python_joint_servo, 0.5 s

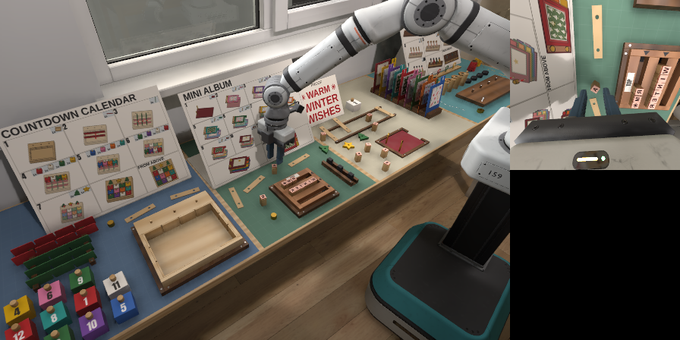R joints 55 60 71 0 49 -53, 448 -550 803, 1 -1 -100, 3 100 -1, 30. Torso joints 504. Base. Camera 1018 -24 1416, -51 -56 -65, -72 69 -3
arm.servo_j([0.957, 1.051, 1.232, 0.000, 0.847, -0.926])
arm.gripper.move(0.030)
torso.move(0.504)
base.move(0.000, 0.000, 0.000)

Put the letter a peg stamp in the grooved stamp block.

arm.servo_j([0.954, 1.051, 1.235, -0.002, 0.849, -0.259])
